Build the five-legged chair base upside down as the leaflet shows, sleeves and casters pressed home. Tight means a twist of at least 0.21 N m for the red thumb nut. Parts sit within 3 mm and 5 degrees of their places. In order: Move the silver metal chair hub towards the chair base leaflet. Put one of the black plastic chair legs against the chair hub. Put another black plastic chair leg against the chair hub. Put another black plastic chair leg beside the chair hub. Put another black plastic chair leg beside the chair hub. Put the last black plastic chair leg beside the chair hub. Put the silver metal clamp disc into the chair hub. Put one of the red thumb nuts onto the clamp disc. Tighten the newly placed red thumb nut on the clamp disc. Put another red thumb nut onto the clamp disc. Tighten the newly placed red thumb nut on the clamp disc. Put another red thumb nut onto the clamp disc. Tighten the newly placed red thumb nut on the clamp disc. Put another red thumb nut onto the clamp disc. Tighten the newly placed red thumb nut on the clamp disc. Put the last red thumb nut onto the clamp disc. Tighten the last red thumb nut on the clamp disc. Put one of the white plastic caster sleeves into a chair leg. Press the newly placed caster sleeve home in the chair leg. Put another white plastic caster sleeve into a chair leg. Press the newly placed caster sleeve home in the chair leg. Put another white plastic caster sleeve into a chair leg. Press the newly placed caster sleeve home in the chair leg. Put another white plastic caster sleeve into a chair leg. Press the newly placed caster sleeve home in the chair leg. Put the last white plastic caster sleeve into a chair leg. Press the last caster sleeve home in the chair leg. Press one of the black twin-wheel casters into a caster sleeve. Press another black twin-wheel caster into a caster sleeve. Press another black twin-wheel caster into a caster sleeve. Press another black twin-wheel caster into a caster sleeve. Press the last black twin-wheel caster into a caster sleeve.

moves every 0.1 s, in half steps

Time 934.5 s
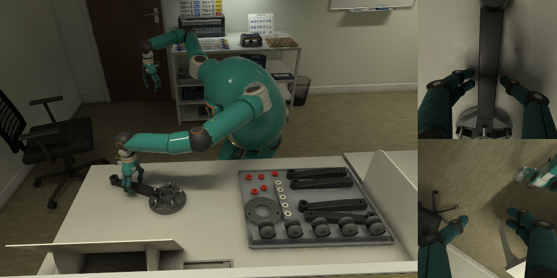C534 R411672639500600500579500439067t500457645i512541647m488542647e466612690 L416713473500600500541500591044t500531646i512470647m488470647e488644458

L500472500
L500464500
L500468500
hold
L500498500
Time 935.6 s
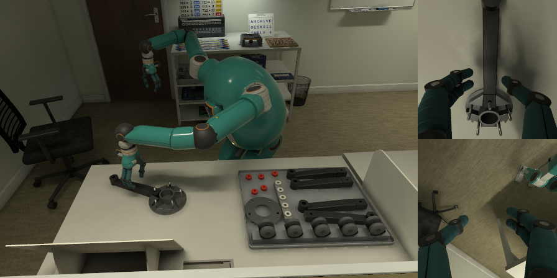C534 R411672639500600500579500439067t500457645i512541647m488542647e466612690 L419702470500600500545500589050t500534646i512467647m488468647e493637453

L549444455500522500500
L550444454499522498500
L544450460499520498500
L536458467500516500500
L525470475502512499500
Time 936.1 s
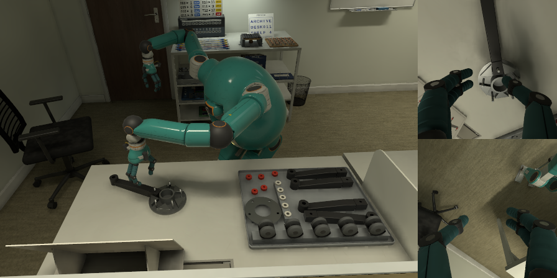C534 R411672639500600500579500439067t500457645i512541647m488542647e466612690 L433686458500600500563500578051t500535646i512466647m488467646e506630444

L515482485
L506492494499502498500
hold
L500500500
hold
hold
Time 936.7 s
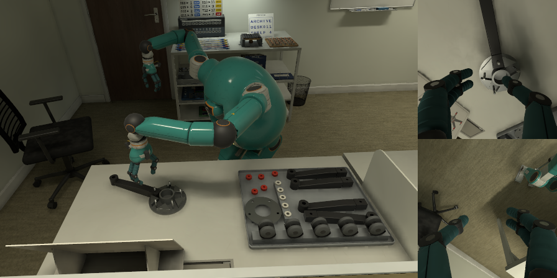C534 R411672639500600500579500439067t500457645i512541647m488542647e466612690 L435684456501600500565500576051t500535646i512466647m488467646e508629443

B500500505
B499501514
B499502523
B498502532
B498502541
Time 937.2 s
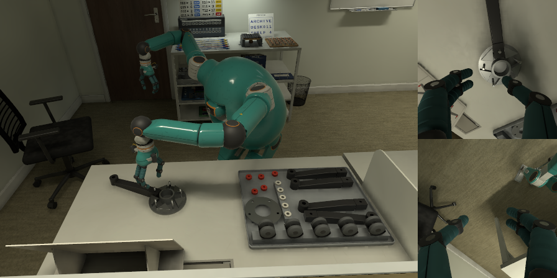C534 R408672630500600500583500444067t500457645i512541647m488542647e459612685 L444684449501600500560500580051t500535646i512466647m488467646e517629441

B497502549
B497503556
B497503563
B497503568
B496504573
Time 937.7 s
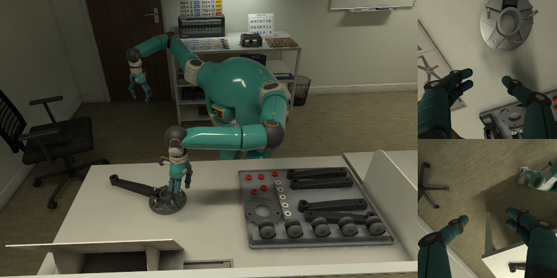C534 R401672600500600500593500464067t500457645i512541647m488542647e439612665 L476684432501600500541500591051t500535646i512466647m488467646e550629441

B496504576
B496504579
B495504579
B495504579
B496504578
